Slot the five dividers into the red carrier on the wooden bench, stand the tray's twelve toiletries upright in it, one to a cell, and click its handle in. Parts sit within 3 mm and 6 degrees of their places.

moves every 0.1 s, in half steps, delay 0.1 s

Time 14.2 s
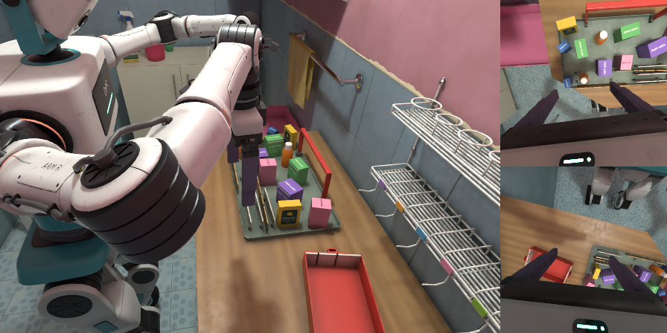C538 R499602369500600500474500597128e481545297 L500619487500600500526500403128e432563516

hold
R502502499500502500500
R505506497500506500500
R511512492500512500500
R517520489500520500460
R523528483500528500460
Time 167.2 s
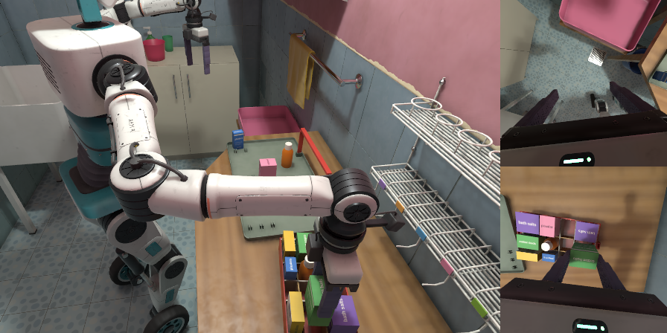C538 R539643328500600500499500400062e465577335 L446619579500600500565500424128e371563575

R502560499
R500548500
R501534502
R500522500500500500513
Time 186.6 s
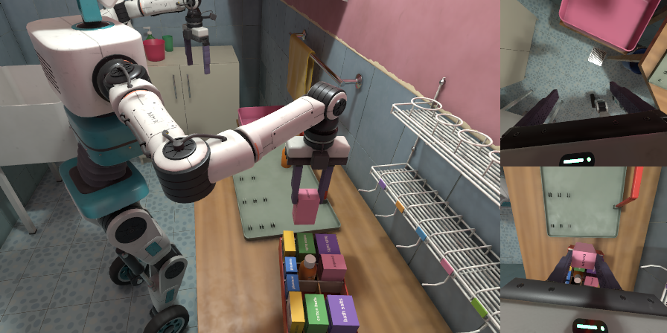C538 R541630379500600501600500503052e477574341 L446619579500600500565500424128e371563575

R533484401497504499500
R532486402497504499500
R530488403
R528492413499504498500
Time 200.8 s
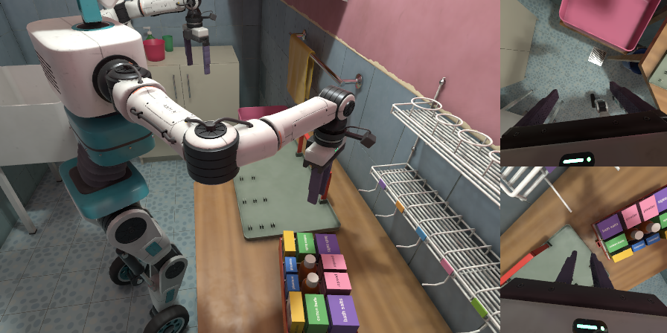C538 R549637400500600499435500424033e493570353 L446619579500600500565500424128e371563575

R518500606500536500500e555492566 Le502500499
R518500606502536499500
R517498604502538499500
R517500604502538499500
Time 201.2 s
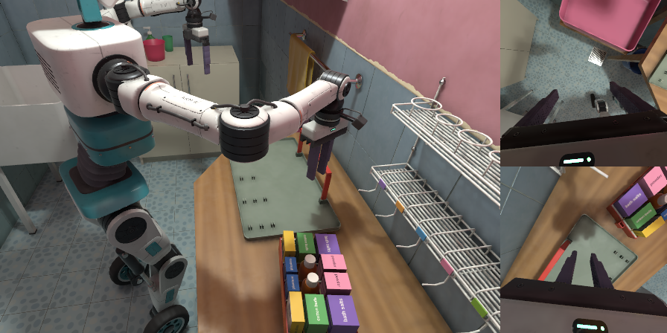C538 R553636423500600500417500444033e505569369 L446619579500600500565500424128e371563575

R518498606502536499500
R516500602500534500500
R513500593500532500500
R514500581501528497500
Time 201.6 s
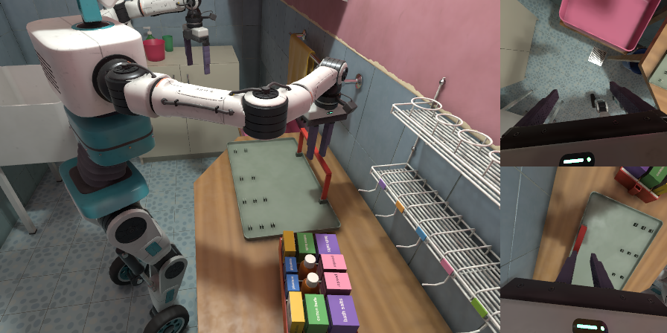C538 R556636446499600500405499469033e513569388 L446619579500600500565500424128e371563575

R511500560501520497500
R507500539502514499500
R504498520
hold
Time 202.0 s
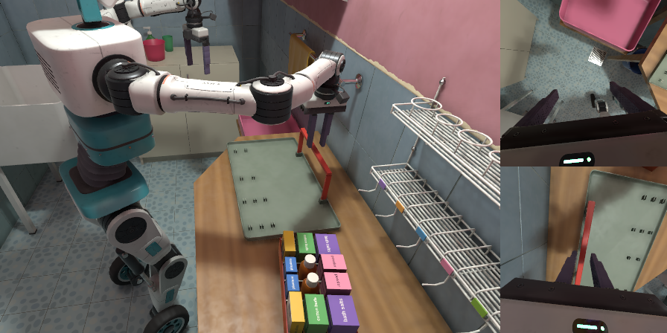C538 R558636458499600500402499483033e514569397 L446619579500600500565500424128e371563575

R500500500499500498500
R500500500
R500500500500500500500
hold
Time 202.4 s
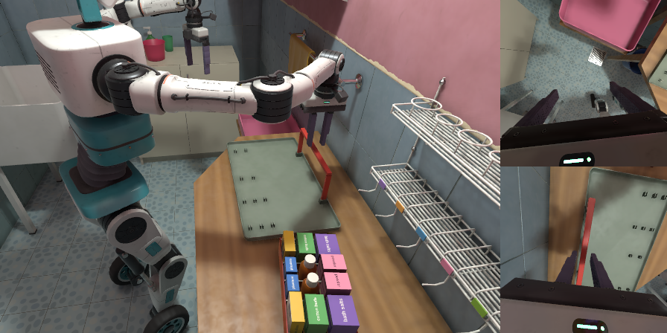C538 R558636458500600500401500483033e514569397 L446619579500600500565500424128e371563575

hold
R500506500
R501516502
R501528502
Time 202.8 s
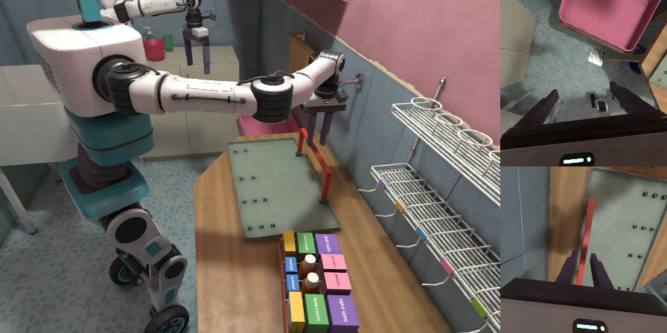C538 R558637458500600500401500483033e514569397 L446619579500600500565500424128e371563575

R498534501
R500530500
R500520500
R500510500
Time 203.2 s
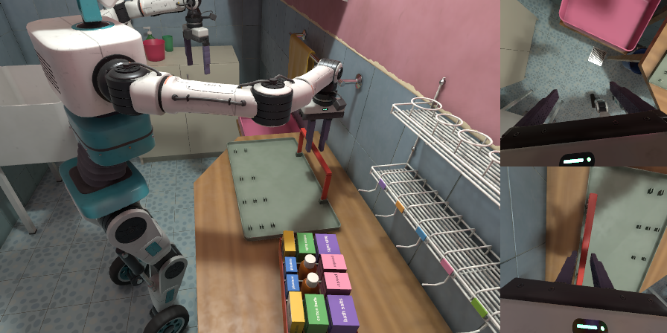C538 R558643458500600500401500483033e514572397 L446619579500600500565500424128e371563575

hold
R500500500
R500500500500500500475
hold
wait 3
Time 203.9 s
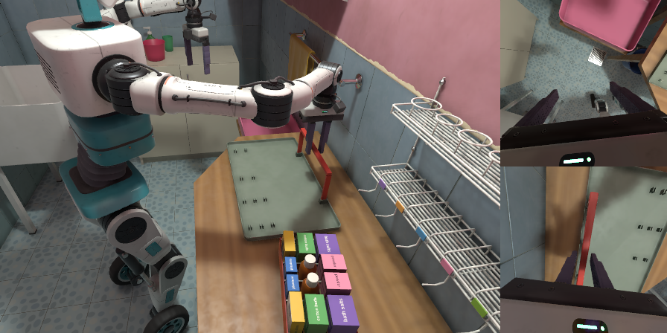C538 R558644458500600500401500483025e514572397 L446619579500600500565500424128e371563575

hold
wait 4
R500490500
R500478500
R500458500e499476498 Le500498500
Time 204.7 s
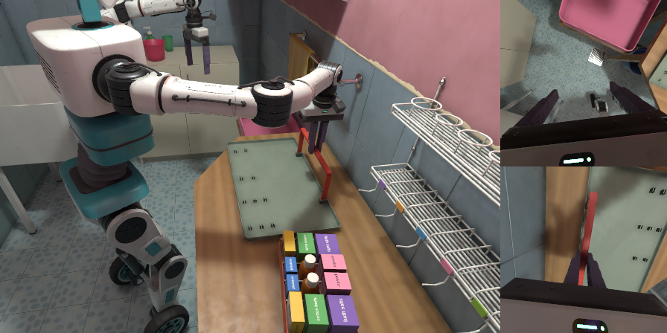C538 R558643458500600500401500483015e514571397 L446619579500600500565500424128e371563575

R499440494
R500430470501502497500
R501432443502502495500
R502446418501504493500
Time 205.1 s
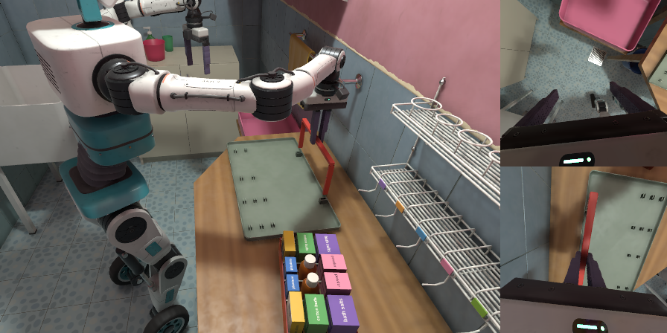C538 R558630454502600501401502484015e513565390 L446619579500600500565500424128e371563575

R500462402501504493500
R502476397501504493500
R501484395501506493500
R498488394500506491500
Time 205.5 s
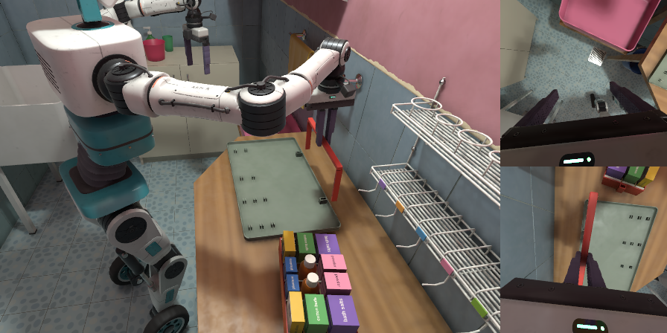C538 R558622433508600502401508487015e506566371 L446619579500600500565500424128e371563575

R495490396500506491500
R490490396500504491500
R486490397500504491500
R481490397500506491500
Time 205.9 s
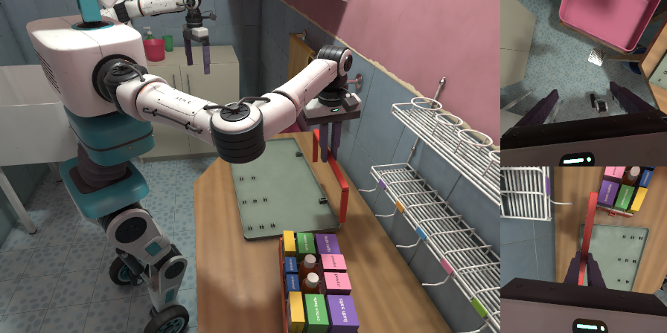C538 R557620410516599502402516490015e493568354 L446619579500600500565500424128e371563575

R476490399500506491500
R472490400500506491500e424520443
R469490399500504491500e424528450
R464490402501504493500
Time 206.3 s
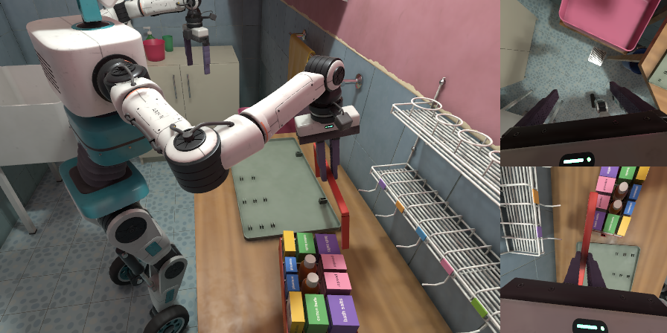C538 R551618388523597501403523495015e477573341 L446619579500600500565500424128e371563575

R460492403501506493500
R460494403500506491500
R458500404500504491500e411526473
R459516406499504494500e413530481
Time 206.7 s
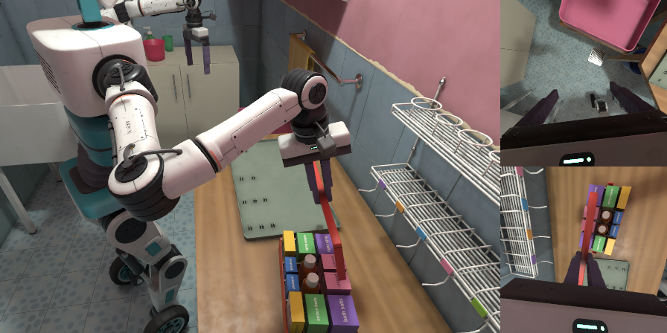C538 R543616367530595501405530498015e457578333 L446619579500600500565500424128e371563575

R463530413499504494500e416530488
R471546434499504494500
R479558457500504496500
R490550476
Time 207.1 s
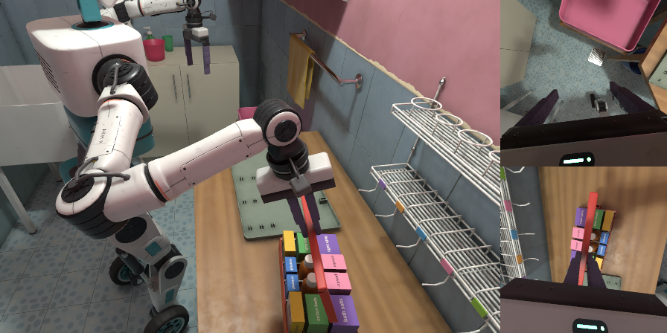C538 R535624350535594500406535501015e442584331 L446619579500600500565500424128e371563575

R495536491
R499520498
hold
hold
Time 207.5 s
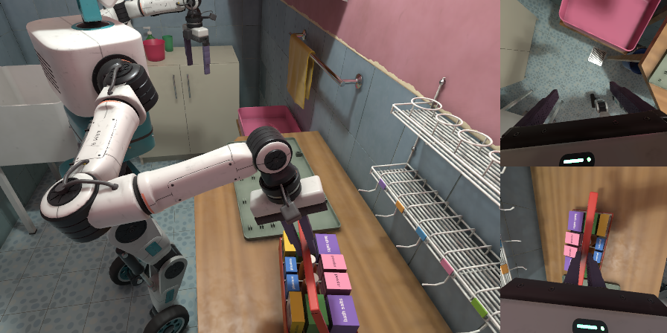C538 R534631348535594500406535501015e440585331 L446619579500600500565500424128e371563575

R500500500
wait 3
R500502500
R498504501
R498508501
R501512502
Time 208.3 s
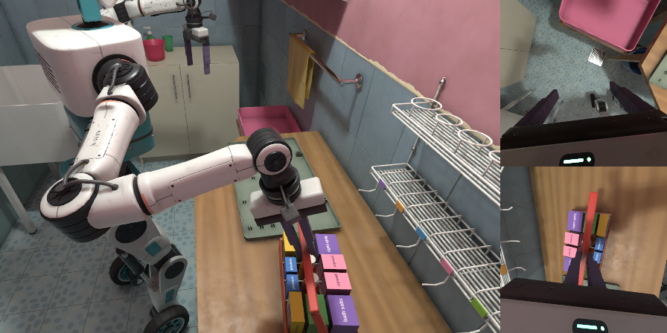C538 R534632348535594500406535502015e439585331 L446619579500600500565500424128e371563575

R501512502
R500510500e496512502
R499504503e498508501
R500504504
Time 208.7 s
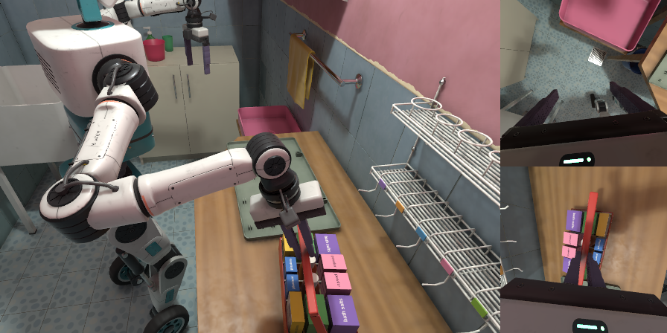C538 R534634348535594499406535502015e439586332 L446619579500600500565500424128e371563575

R501504506
R501502506
R499498507
R499498507
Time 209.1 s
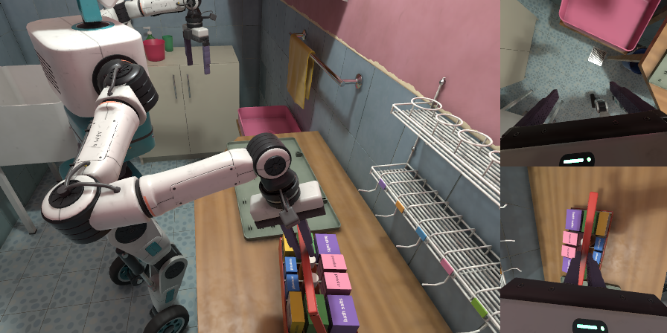C538 R534635349535594499406535502015e439585332 L446619579500600500565500424128e371563575

R497500506
R495500503
R496500500
R499498498503498505500
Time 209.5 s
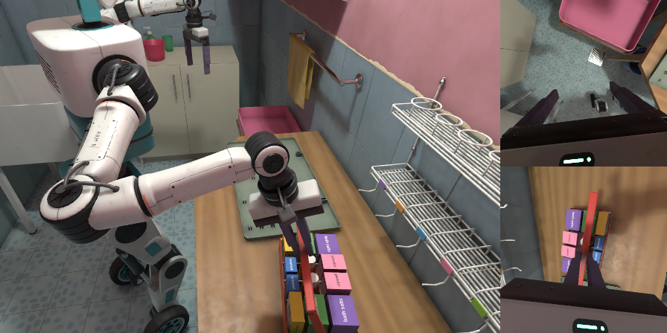C538 R534635349535594498406535502015e439585332 L446619579500600500565500424128e371563575

R511498499502498517500
R522496499502500529500
R529498498501500531500
R530502500500500530500
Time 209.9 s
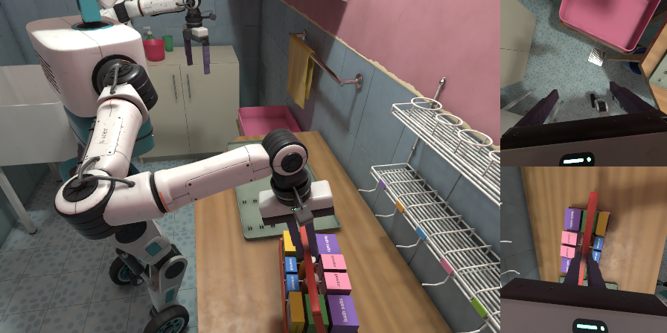C538 R537634349520598500402520501015e453580332 L446619579500600500565500424128e371563575

R528504501499500528500
R525506500500500525500
R516504500499500514500
hold
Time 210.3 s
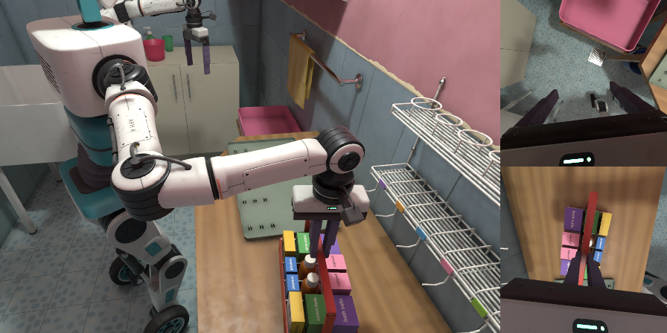C538 R542635349500600501400500501015e469575337 L446619579500600500565500424128e371563575

hold
hold
R502508499
R502518499
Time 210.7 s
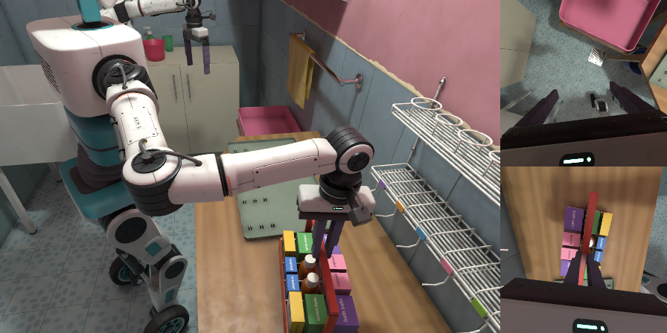C538 R543635349500600500400500501015e469575337 L446619579500600500565500424128e371563575

R502526499
R500528500e500508500
R500524500
R500520500
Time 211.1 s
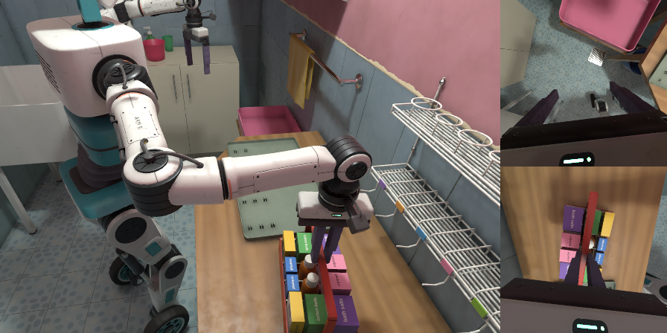C538 R543640349500600500400500501015e469576337 L446619579500600500565500424128e371563575

R500522500
R500526500
hold
hold
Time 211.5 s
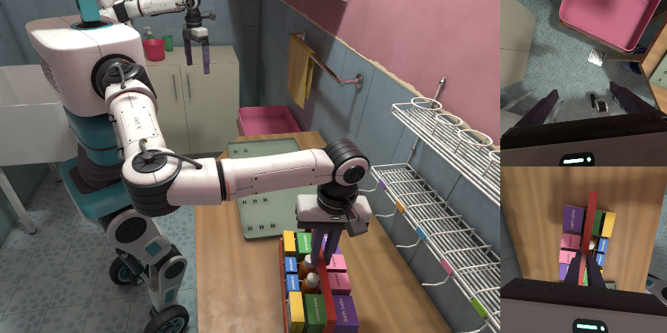C538 R543641349501600500400501501015e469576337 L445619579501600500565500424128e371563575

R498516501
R498508501
R498498501
R498490501
